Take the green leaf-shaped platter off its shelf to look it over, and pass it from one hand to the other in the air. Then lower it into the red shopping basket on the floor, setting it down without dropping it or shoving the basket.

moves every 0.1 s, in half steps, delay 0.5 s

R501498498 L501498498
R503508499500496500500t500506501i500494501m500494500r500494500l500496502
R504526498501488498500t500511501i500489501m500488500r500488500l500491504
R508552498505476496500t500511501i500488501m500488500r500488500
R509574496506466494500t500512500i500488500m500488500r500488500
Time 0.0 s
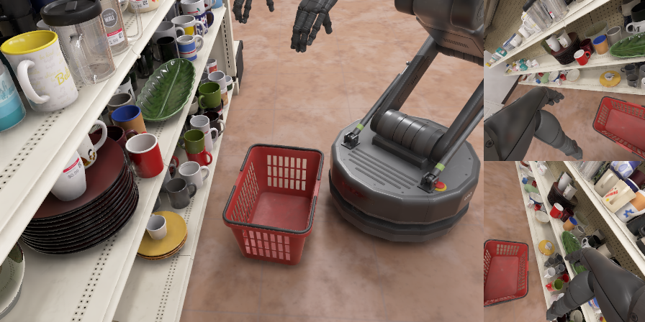C540 R504618566500600500423500437096t515488623i521606624m504606625r487607622l472604602e563573650 L537607488500600500577500563096t515512623i521394624m504394625r487393622l472396602e598556437

R510586494508460495500t500512500i500489500m500488500r500488500l501495503
R509586493508460495500t500512500i500490500m500488500r500488500l501490503
R509580493508460495500t500512500i500489500m500488500r500488500l500485502
R508570495510460494500t500511500i500489500m500488500r500488500l500485501
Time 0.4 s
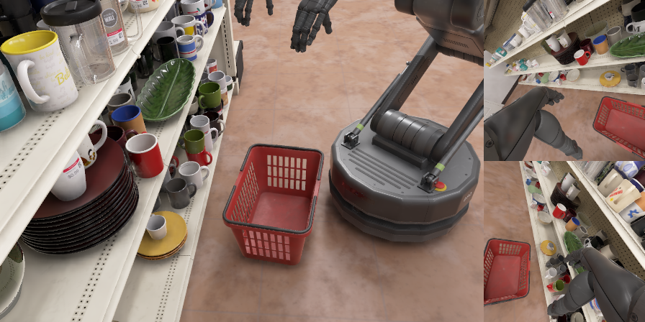C540 R505622566501600500426501433085t515496624i521596626m504597625r488597622l472598605e563572650 L537607488500600500577500563096t515512623i521394624m504394625r487393622l472396602e598556436

R505556496513460494500t500510500i500488500m500488500r500488500l500488500
R502544497515462495500t500509500i500494500m500495500r500495500
R501532498516464496500t500507500i500494500m500495500r500495500l500495500
R504524498517464494500t500503500l500496500
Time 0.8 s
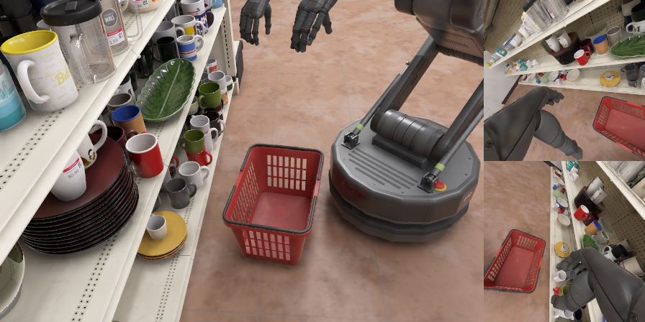C540 R507639566504600507446508416056t515511624i521582626m504582625r488582622l473588609e556568649 L537607488500600500577500563096t515512623i521394624m504394625r487393622l472396602e598556436

R502512497519462495500t500503499i500496499
R500504496521464496500t501515496i500491498m500495499l500498500
R499498495522464499500t500501500i500500499m500499500
R498496496523464500500i500503501
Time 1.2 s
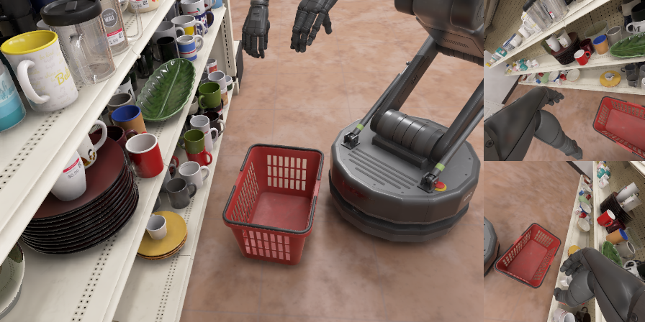C540 R507650565504598518474519405030t515524625i521570626m504570625r488570622l472573609e540563642 L537607488500600500577500563096t515512623i521394624m504394625r487393622l472396602e598556436

R498494496524464503500
R498492496524466503500
R499494497523466504500
R497494498522466506500
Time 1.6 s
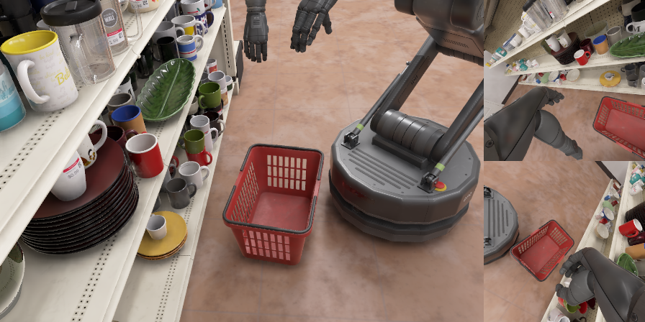C540 R507652565501595533498533405015t516533623i521562624m504565625r488567622l472570609e538571636 L537607488500600500577500563096t515512623i521394624m504394625r487393622l472396602e598556436

R497496498521464508500
R495496497521464508500
R491498495521464508500
R487500495522466510500
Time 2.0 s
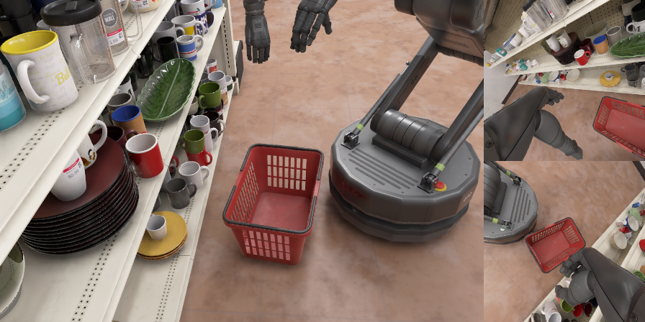C540 R505651565491589545517546413024t515527624i521567626m504566625r488567622l472569609e535576632 L537607488500600500577500563096t515512623i521394624m504394625r487393622l472396602e598556436

R481502496521466512500
R477504496520464514500
R473506495517464515500
R469508493517464515500
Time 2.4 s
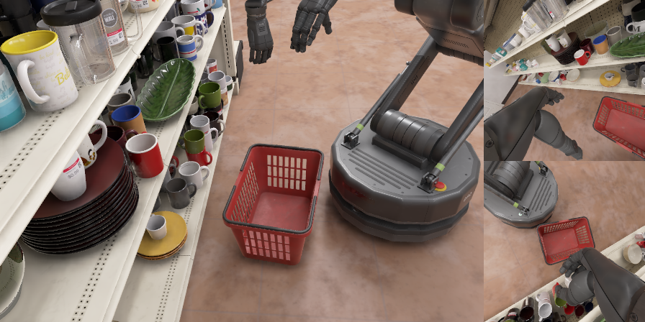C540 R504651565475581553534559427024t515527624i521567626m504567625r488567622l472569609e533580626 L537607488500600500577500563096t515512623i521394624m504394625r487393622l472396602e598556437

R465510493516464516500
R458512492513464517500
R452516490513464517500
R445516491512464519500
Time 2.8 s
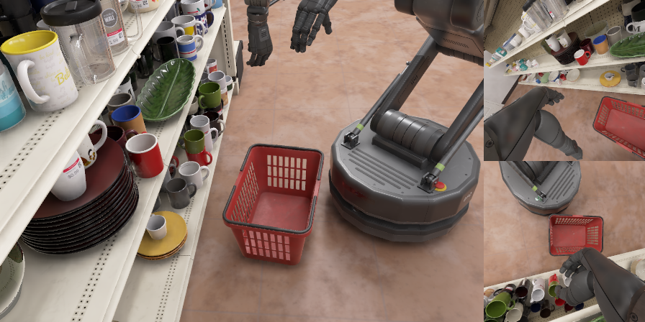C540 R498652564453569554545572447024t515527624i521567626m504567625r488567622l472569609e530584619 L537607488500600500577500563096t515512623i521394624m504394625r487393622l472396602e598556437

R441520490512464519500
R436520490509464519500
R434522489508464518500
R432522490507462520500
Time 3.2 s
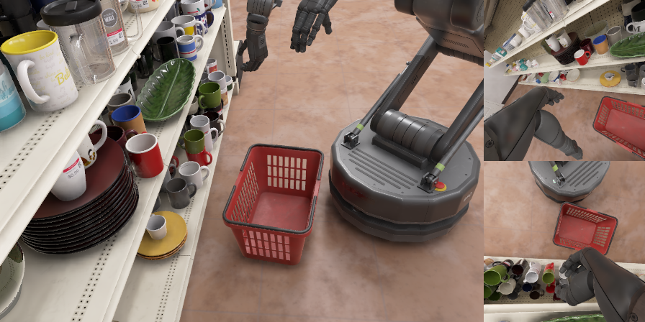C540 R489654562433558547547582466024t515527624i521567626m504567625r488567622l472569609e529586615 L537607488500600500577500563096t515512623i521394624m504394625r487393622l472396602e598556437

R433522488506462522500
R430522489506462522500
R438520491503468518500
R450514494501474514500
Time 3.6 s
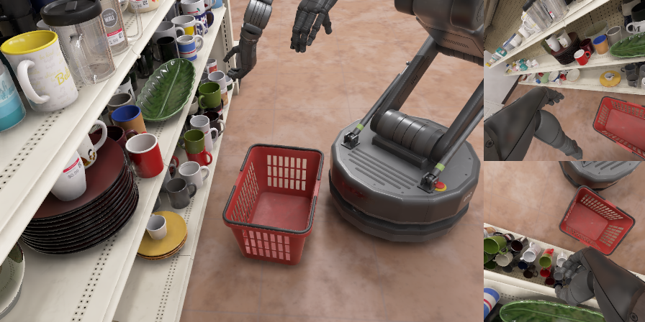C540 R475658560417545532542589483024t515527624i521567626m504567625r488567622l472569609e528588612 L537607488500600500577500563096t515512623i521394624m504394625r487393622l472396602e598556437

R473508495499484509500
R489502498
R500498500499498502500
hold
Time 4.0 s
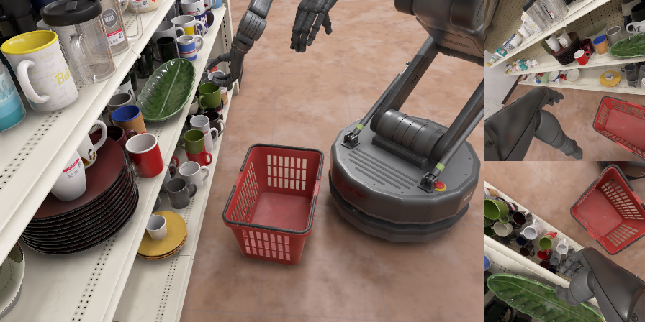C540 R461663557406532512532595496024t515527624i521567626m504567625r488567622l472569609e528589610 L537607488500600500577500563096t515512623i521394624m504394625r487393622l472396602e598556437

hold
hold
hold
R503496499
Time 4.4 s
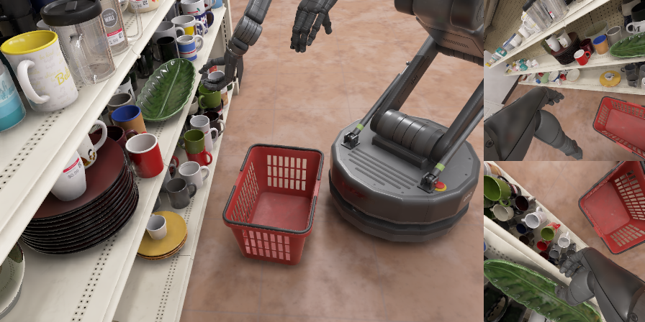C540 R457664556404529505528596498024t515527624i521567626m504567625r488567622l472569609e528589609 L537607488500600500577500563096t515512623i521394624m504394625r487393622l472396602e598556437

R503494499
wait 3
R477506503
R453514505
R441514505
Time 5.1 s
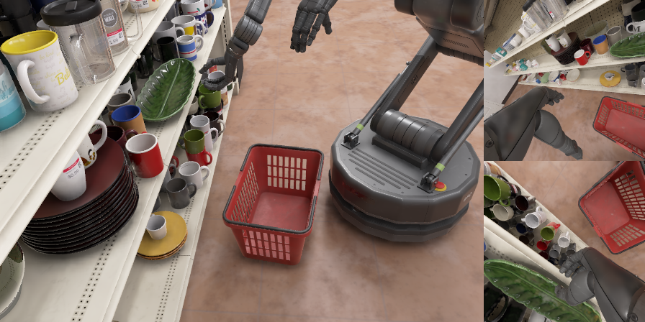C540 R457664556404528505528596498024t515527624i521567626m504567625r488567622l472569609e528589610 L537607488500600500577500563096t515512623i521394624m504394625r487393622l472396602e598556437

R451508504t500503500i500496500m500497500r500497500l500497500
R466502503500498500500t500505500i500494500m500495500r500495500l500495500
R477498503i500494500m500495500r500495500l500495500
R488498500t500504500i500493500m500495500r500495500l500495500
Rt500504500i500499499m500500499r500495500l500495500
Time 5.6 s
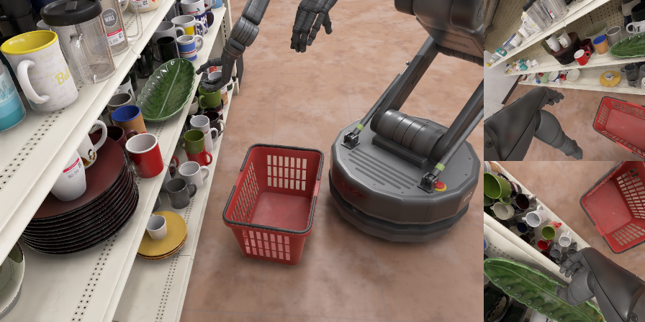C540 R451666556404528505528596498024t515527624i521567626m504567625r488567622l472569609e526590606 L537607488500600500577500563096t515512623i521394624m504394625r487393622l472396602e598556437

Rt500504500i500500499m500501499r500494500l500495500
Rt500504500r500499500l500495500
Rt500504500l501495500
R502494501t500504500l501494500
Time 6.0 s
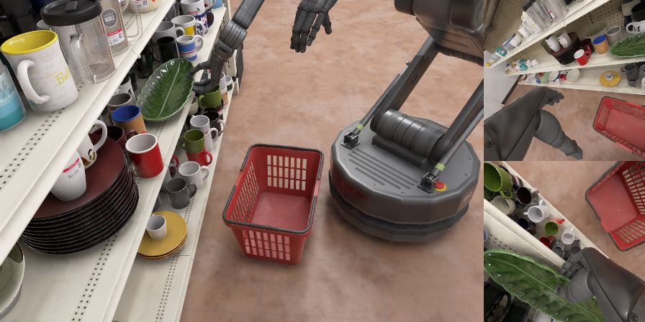C540 R445667557404529505529596498015t515532624i521562626m504563626r488562622l472564609e525590603 L537607488500600500577500563096t515512623i521394624m504394625r487393622l472396602e598556437

Rt500504500r500499499
Rt500504500l500499500
Rt500502500r500498499l500504500
Rt501510496i500493498m500497499r500497499
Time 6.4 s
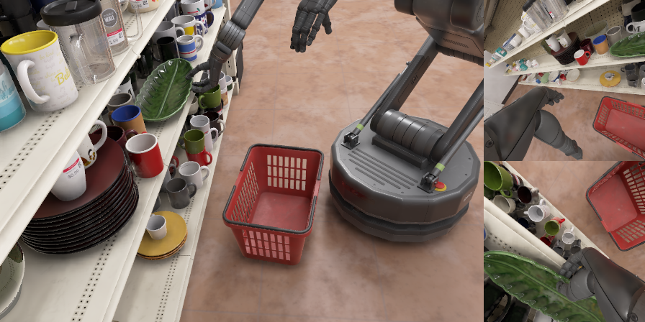C540 R444667557404529505528596498011t515536624i521562625m504563625r487560623l472559609e525590602 L537607488500600500577500563096t515512623i521394624m504394625r487393622l472396602e598556437

Rt503524489i499485495m500493498r501495498
R503496499t505535479i499478491m500489496r501493498
R511496502t505536477i499477490m501489496r501493497
R523496504l500499499
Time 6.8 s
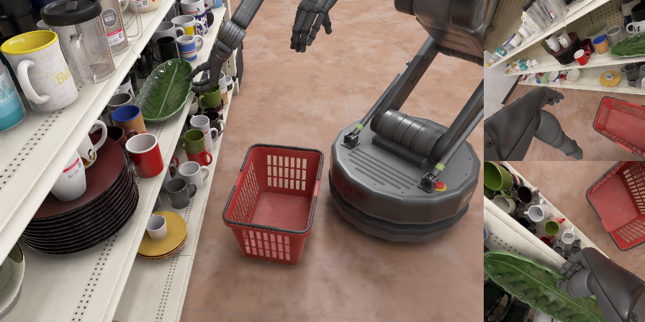C540 R444667557404528504528596498007t515541624i521562625m504563625r487561622l473554610e525590603 L537607488500600500577500563096t515512623i521394624m504394625r487393622l472396602e598556437

R536498510m501489495
R547498511t508536477r500495498
R549498515r500496499l500499500
R546500513t506529484i504482493m500492497r500497499
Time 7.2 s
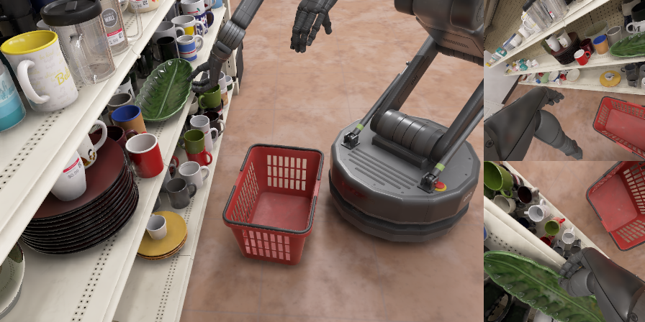C540 R444667557404529505529596498000t516545623i522559625m504561624r488560622l473558610e525590603 L537607488500600500577500563096t515512623i521394624m504394625r487393622l472396602e598556436

R532500509t502510496i502494498m500497499r500499500
R519500504t499500500i499501500m500501500r501500500l500501500
Rt499499500m500502500r500501500l500502500
R506498501t500499499i499502500m500503500r500503500l500503500
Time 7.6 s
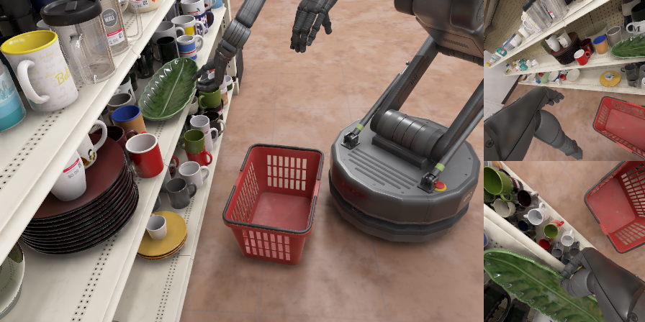C540 R451667559404529505529596498000t514545623i516559624m504560624r487559621l473557609e527589608 L537607488500600500577500563096t515512623i521394624m504394625r487393622l472396602e598556436

Rt500500499i499503500m500503500r500503500l500504500
Rt500494499i499506500m500506500r500506500l500508500
Rt501487500i501507500m500506500r500506500l500509500
Rt502486501i502505501m500503501r500504500
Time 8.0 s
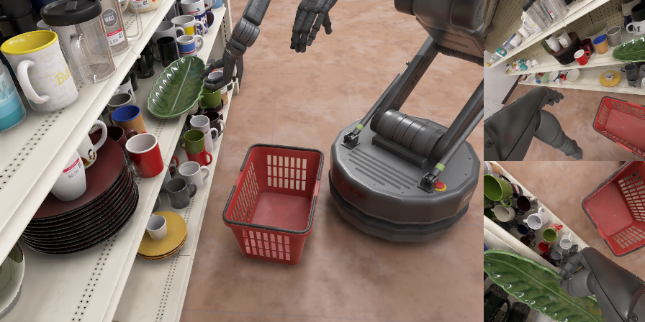C540 R456667560404529505529596498003t514542624i517560625m504561624r488559621l473557609e528589611 L537607488500600500577500563096t515512623i521394624m504394625r487393622l472396602e598556437

Rt501492501i503501501m500500501
Ri503499501m500498501
hold
Rt500501500m500499500
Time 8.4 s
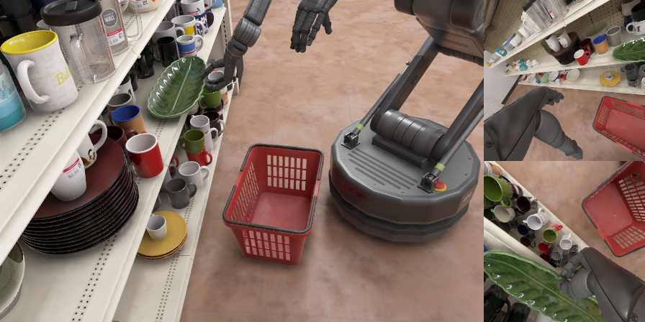C540 R456667560404529505528596498010t513539623i516563624m504565624r488563621l473562609e528589611 L537607488500600500577500563096t515512623i521394624m504394625r487393622l472396602e598556437

R501496498i501500500
hold
hold
hold
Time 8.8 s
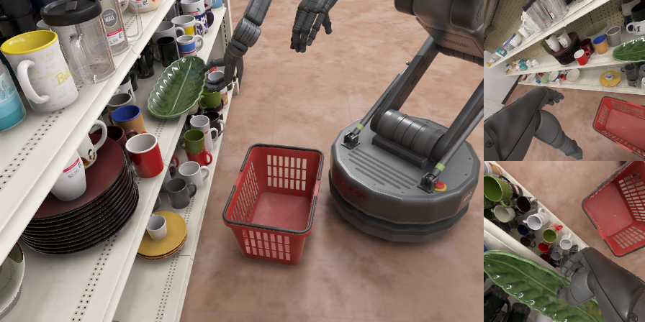C540 R456667560404528505528596498025t515527624i520566626m504567626r488567621l473568609e528589611 L537607488500600500577500563096t515512623i521394624m504394625r487393622l472396602e598556437

R492500498501502503500
R483504497502504504500
R479508497502504504500
R480508498501504503500t500502500i500496500m500497500r500498500l500498500
R488506497t500504500i500494500m500495500r500496500l500496500
R497502498t500504500i500494500m500495500
R502500501t500504500i500494500m500495500r500496500l500496500
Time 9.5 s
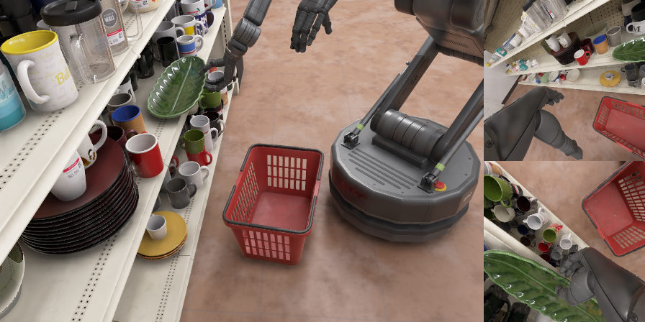C540 R455667560404528505527596498024t515527624i521566626m504566625r488567621l473568609e528590609 L537607488500600500577500563096t515512623i521394624m504394625r487393622l472396602e598556437

R502498501t500504500i500498499m500494499r500496500l500496500
Rt500504500i500499499m500497499r500496500l500496500
Rt500504500m500500499r500496500l500496500
Rt500504500r500496500l499496500
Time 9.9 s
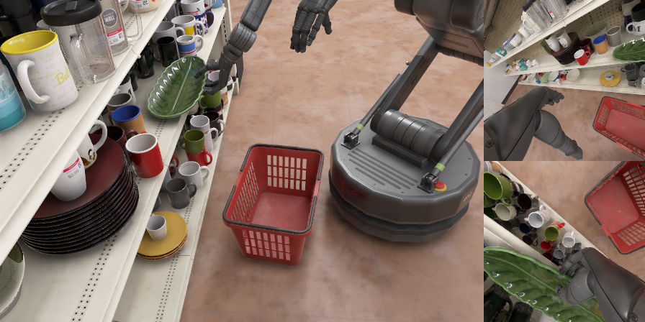C540 R451669560404526508526597498019t515529624i521563626m504564626r488565621l473566609e528591606 L537607488500600500577500563096t515512623i521394624m504394625r487393622l472396602e598556437

Rt500504500r500501500l499496500
Rt500504500l500496500
Rt500504500l500496500
Rt500504500m500500501l500497500
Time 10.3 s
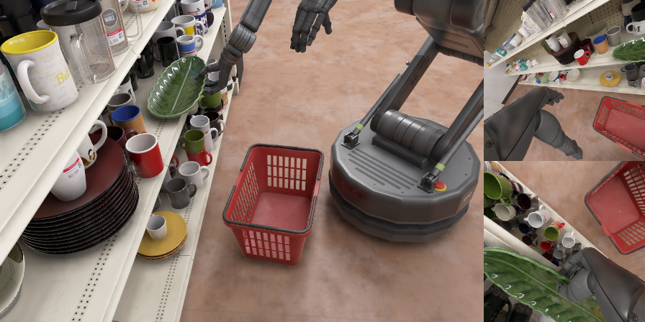C540 R451670560404526508526596498009t515535624i521560625m504559625r488560621l473561609e528592606 L537607488500600500577500563096t515512623i521394624m504394625r487393622l472396602e598556437

Rt501508497i499495498m500498499r500499500l500501500
Rt503522489i499487495m500493497r500497499
Rt505534479i499480491m500489495r501495498
Rt505535478i499478490m501488495r501494498l501498499
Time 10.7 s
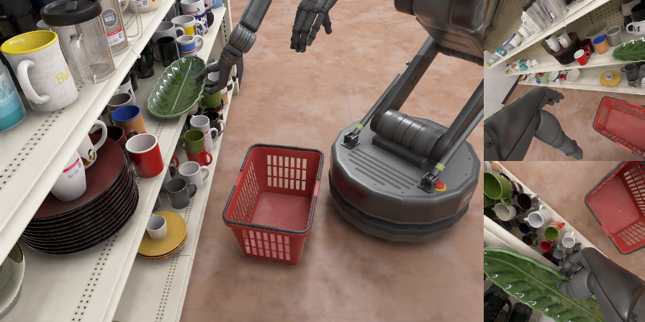C540 R451670560404526508526597498005t515540624i521560625m504560625r487560622l472556609e528592606 L537607488500600500577500563096t515512623i521394624m504394625r487393622l472396602e598556437

Rt505533479l501497499
R504496500501500503500i498478490 L504500500t500498501i500502501m500503500r500503500l500502501
R510486499500500507500l500498500 L506506501498506503500t500492501i500508501m500508500r500508500l500506503
R520474498500500512500 L510514503494512506500t500489501i500511501m500512500r500512500l500508504
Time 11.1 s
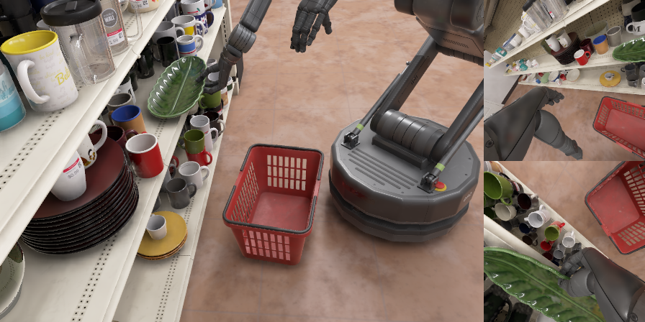C540 R451670560404526508526597498000t515544623i521559625m504560625r487560622l472556609e528592606 L537607488500600500577500563096t515512623i521394624m504394625r487393622l472396602e598556437

R539458497500494519500 L514524504490522513500t500488500i500513500m500512500r500512500
R557450494499486525500 L518530506488528516500t500488500i500511500m500512500r500512500l501505502
R576460489499476525500 L520536505490530517500t500487500i500511500m500512500r500512500l501507503
R581468485498466520500 L519536507490532517500t500486500i500512500m500512500r500512500l500512503
R562472481497460512500t504532480m500488494r500493497l500499499 L518538506492532518500t500488500i500511500m500512500r500512500l500515502e522514483
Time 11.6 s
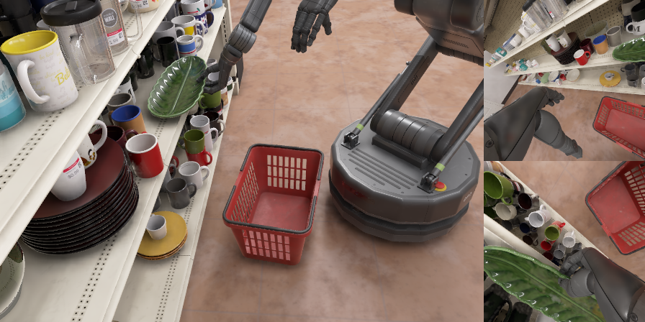C540 R452669560403525507525597499000t516546622i523559625m505559625r488560621l473556609e529592607 L537608488499600499579501562091t515506624i521401626m504400625r488399622l472400604e599556436

R538468478497458510500 L519538504491532520500t500490500i500511500m500511500r500511500l500512500e522512483
R516462477498458508500 L519540504492532521500t500497500i500503500m500501500r500506500l500508499e526516483
R507460476497458505500l501497499 L519538504492530521500t501482496i500510498m500504498r500503500l500505500
R503458476498458503500 L520536505495530520500t500499500i500502500m500503500l500502500
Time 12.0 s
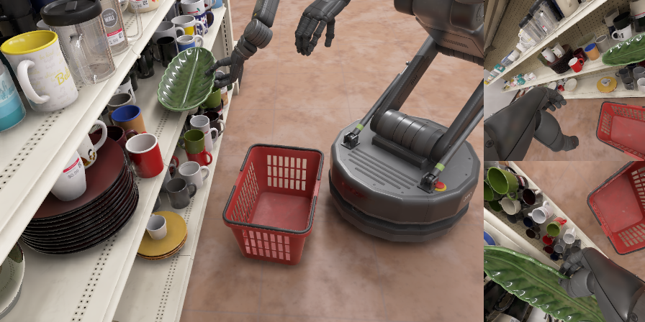C540 R464662558401513497513599501000t516546622i523559625m505560625r488560622l472556609e532589617 L539614489488599493588514546060t515491624i521416626m504416625r488415622l473408608e603559433

R505462475496458502500 L521536508496530523500t500493499i500506499m500504500l500501500
R509464477496458502500 L523536511496528526500t501483495i500511498m500507499
R510464478496458502500 L525534517495526527500t500504501i500498500m500500501e529538494
R513468482496458502500t504531481i497477489 L523528523497524528500m500498501e526540499
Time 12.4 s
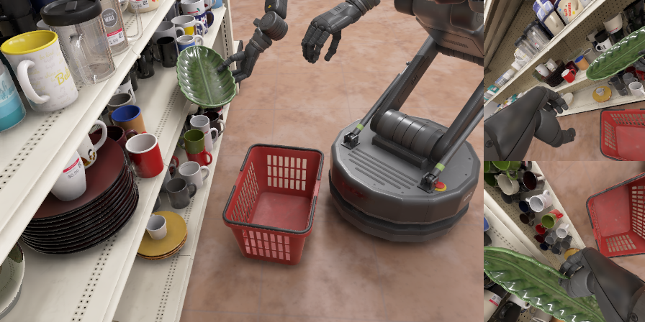C540 R471658554404509472509600503000t516546622i523559625m505560625r487560621l472557609e532583623 L541621490476596490593526527039t515480624i521427626m504426625r488427622l473423609e606561430

R516472484496458502500 L523526528498522531500e527546505
R520476486496458502500 L526524531501518533500i500497501e539564509
R522478487497458501500 L529520538500516535500e545574515
R526482487497458501500 L529516541501512538500e541576524
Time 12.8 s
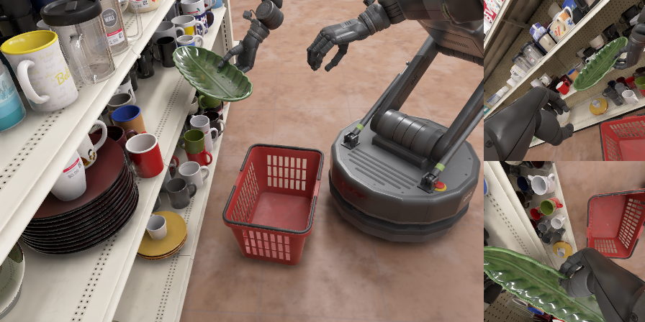C540 R473651548416509446508600505000t516546622i523559625m505560625r487560621l473556609e530574628 L544629492460591493591541507020t516468622i521435624m504430625r488428622l472426609e613567427

R528482488496458500500 L527510544501508538500e537574531
R530484488496458500500 L529510550503506539500e537576540
R530486488496458500500 L528508551503506539500e527568544
R530484485497458501500 L528508551503506539500e513558549
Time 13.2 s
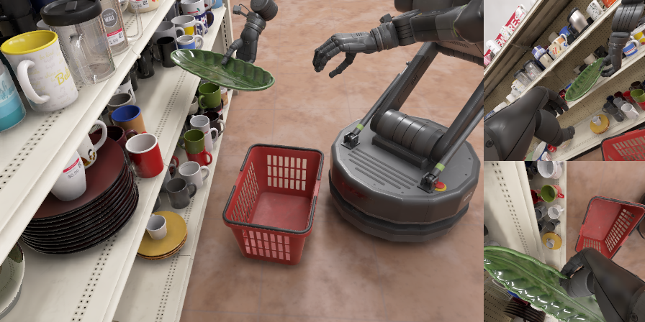C540 R476647544435509425506600507000t515546622i518559625m505560625r487560621l472556608e530567631 L548634497442581499581558493033t515477624i521429625m504429626r488428622l472426609e619576428

R529486487498460499500 L525508547502506536500
R524486486497466498500t505530482l500498500 L522506541502504532500
R518488490496474500500 L517504531502504524500e509532536
R511490493496486500500 L511502516
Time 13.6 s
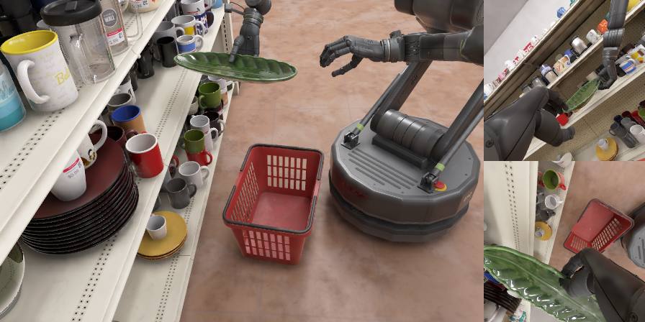C540 R484645542462509408504600509000t515546622i518559625m505560625r487560621l472555608e529561632 L553637508422562504561578489034t515478624i521429626m504429626r488428622l472426609e629595435

Rt504530482i502476489l501500500 L506500506
hold
R500494496495500497500
Ri499477489r501493497l500498499
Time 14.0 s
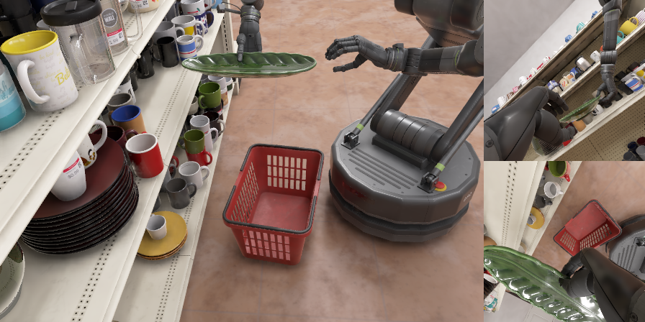C540 R490643540487510401502600510000t515546622i518559625m505560625r487560621l472555609e528560632 L557638517410542507541590488034t515478624i521429626m504429626r488428622l472426609e630603444

hold
hold
Rt503530483i496479491
hold
